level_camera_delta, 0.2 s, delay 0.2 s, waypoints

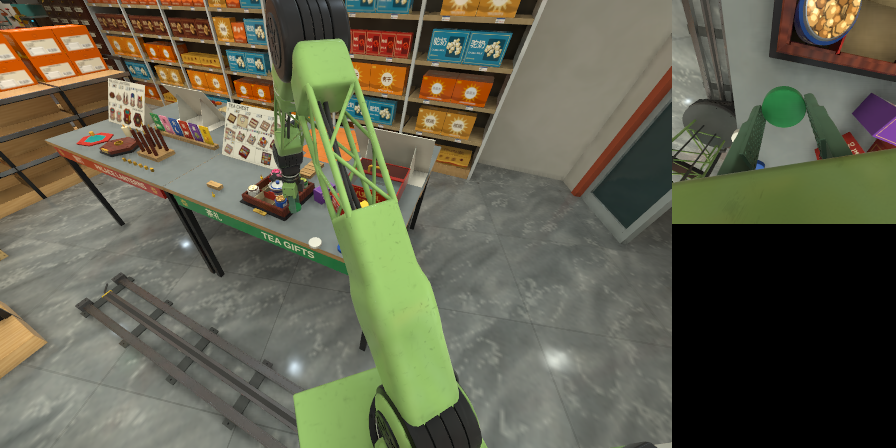R -170 667 806, 0 100 -1, 9 1 100, 51. Base. Head -16 43. Camera 745, 0 69 73, 100 0 0

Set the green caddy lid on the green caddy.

R504492595501501500494 B500500500
